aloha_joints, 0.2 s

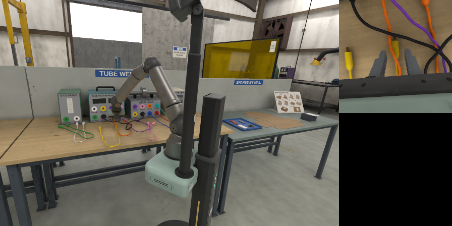R joints 16 33 16 108 -72 30 98, 629 -114 60, 43 -38 -82, -66 -75 0, 34. Torso joints 519. Base. Camera -348 832 530, 46 -84 -28, -87 -49 5
[0.279, 0.570, 0.278, 1.881, -1.254, 0.528, 1.710, 0.31, 0.519, 0.000, 0.000, 0.000]

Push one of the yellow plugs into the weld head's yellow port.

[0.267, 0.575, 0.278, 1.877, -1.253, 0.535, 1.719, 0.00, 0.519, 0.000, 0.000, 0.000]
